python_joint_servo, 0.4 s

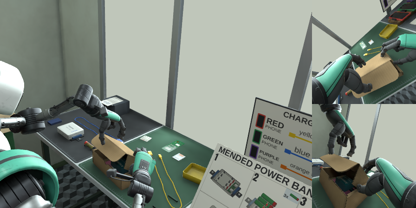R joints 23 55 -29 119 80 -14 0, 517 -86 98, 33 71 -62, 71 25 66, 45, tips 15 17 124, 24 77 125, 7 76 125, -10 41 66, -21 39 60. L joints 73 22 -52 114 39 -108 58, 494 19 164, -1 0 -100, -100 7 1, 62, tips 15 -8 124, 24 -85 125, 6 -85 125, -10 -40 66, -21 -39 59. Torso joints 222. Base. Camera -108 -773 751, 67 63 -40, 70 -71 5
right.servo_j([0.394, 0.962, -0.501, 2.079, 1.393, -0.243, 0.007])
right.gripper.move(0.045)
right.move_thumb(0.015, 0.017, 0.124)
right.move_index(0.024, 0.077, 0.125)
right.move_middle(0.007, 0.076, 0.125)
right.move_ring(-0.010, 0.041, 0.066)
right.move_little(-0.021, 0.039, 0.060)
left.servo_j([1.275, 0.385, -0.906, 1.982, 0.683, -1.890, 1.017])
left.gripper.move(0.062)
left.move_thumb(0.015, -0.008, 0.124)
left.move_index(0.024, -0.085, 0.125)
left.move_middle(0.006, -0.085, 0.125)
left.move_ring(-0.010, -0.040, 0.066)
left.move_little(-0.021, -0.039, 0.059)
torso.move(0.222)
base.move(0.000, 0.000, 0.000)

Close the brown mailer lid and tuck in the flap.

right.servo_j([0.396, 0.959, -0.511, 2.069, 1.408, -0.241, -0.015])
right.gripper.move(0.047)
right.move_thumb(0.014, 0.013, 0.124)
right.move_index(0.023, 0.073, 0.125)
left.servo_j([1.239, 0.414, -0.921, 2.011, 0.660, -1.851, 1.005])
left.gripper.move(0.059)
left.move_thumb(0.015, -0.011, 0.124)
left.move_index(0.024, -0.083, 0.125)
left.move_middle(0.006, -0.083, 0.125)
